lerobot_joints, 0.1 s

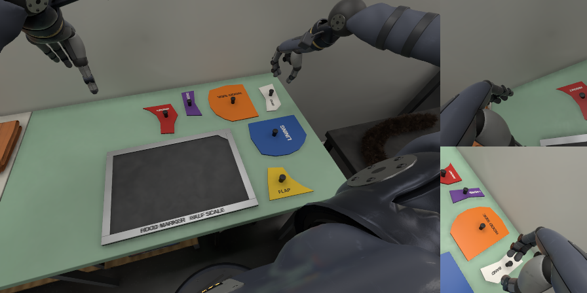R joints 23 95 -28 100 93 -47 1, 489 -507 159, 0 1 -100, 99 11 0, 31, tips 15 24 124, 24 69 125, 6 70 125, -10 40 66, -21 39 59. L joints 88 11 -67 84 50 -98 62, 611 -9 280, 0 0 -100, -100 0 0, 96, tips 15 12 123, 21 -106 124, 4 -106 125, -13 -107 122, -28 -104 102. Torso joints 640. Camera 112 -40 562, 50 -32 -81, -53 -85 0
{"right_j1.pos": 23.2, "right_j2.pos": 94.9, "right_j3.pos": -28.3, "right_j4.pos": 99.7, "right_j5.pos": 93.2, "right_j6.pos": -47.4, "right_j7.pos": 1.2, "right_grip.pos": 32, "right_thumb_x.pos": 15.0, "right_thumb_y.pos": 24.2, "right_thumb_z.pos": 124.5, "right_index_x.pos": 23.6, "right_index_y.pos": 69.2, "right_index_z.pos": 125.4, "right_middle_x.pos": 5.9, "right_middle_y.pos": 70.4, "right_middle_z.pos": 125.5, "right_ring_x.pos": -10.1, "right_ring_y.pos": 40.4, "right_ring_z.pos": 66.3, "right_little_x.pos": -21.1, "right_little_y.pos": 38.9, "right_little_z.pos": 59.5, "left_j1.pos": 87.9, "left_j2.pos": 11.3, "left_j3.pos": -66.5, "left_j4.pos": 84.4, "left_j5.pos": 50.2, "left_j6.pos": -97.7, "left_j7.pos": 62.1, "left_grip.pos": 100, "left_thumb_x.pos": 15.1, "left_thumb_y.pos": 12.0, "left_thumb_z.pos": 123.1, "left_index_x.pos": 21.1, "left_index_y.pos": -105.7, "left_index_z.pos": 124.2, "left_middle_x.pos": 4.0, "left_middle_y.pos": -106.2, "left_middle_z.pos": 125.3, "left_ring_x.pos": -12.5, "left_ring_y.pos": -106.9, "left_ring_z.pos": 121.6, "left_little_x.pos": -28.1, "left_little_y.pos": -104.4, "left_little_z.pos": 102.2, "t1.pos": 639.8}

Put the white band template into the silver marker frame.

{"right_j1.pos": 25.6, "right_j2.pos": 80.9, "right_j3.pos": -25.3, "right_j4.pos": 87.7, "right_j5.pos": 86.8, "right_j6.pos": -53.2, "right_j7.pos": -8.1, "right_grip.pos": 27, "right_thumb_x.pos": 15.0, "right_thumb_y.pos": 26.9, "right_thumb_z.pos": 124.0, "right_index_x.pos": 23.6, "right_index_y.pos": 67.6, "right_index_z.pos": 125.4, "right_middle_x.pos": 5.9, "right_middle_y.pos": 67.6, "right_middle_z.pos": 125.5, "right_ring_x.pos": -10.2, "right_ring_y.pos": 40.5, "right_ring_z.pos": 66.0, "right_little_x.pos": -20.8, "right_little_y.pos": 38.9, "right_little_z.pos": 59.5, "left_j1.pos": 87.9, "left_j2.pos": 11.4, "left_j3.pos": -66.5, "left_j4.pos": 84.4, "left_j5.pos": 50.3, "left_j6.pos": -97.7, "left_j7.pos": 62.1, "left_grip.pos": 100, "left_thumb_x.pos": 15.1, "left_thumb_y.pos": 12.0, "left_thumb_z.pos": 123.1, "left_index_x.pos": 21.1, "left_index_y.pos": -105.7, "left_index_z.pos": 124.2, "left_middle_x.pos": 4.0, "left_middle_y.pos": -106.2, "left_middle_z.pos": 125.3, "left_ring_x.pos": -12.5, "left_ring_y.pos": -106.9, "left_ring_z.pos": 121.6, "left_little_x.pos": -28.1, "left_little_y.pos": -104.4, "left_little_z.pos": 102.2, "t1.pos": 639.9}
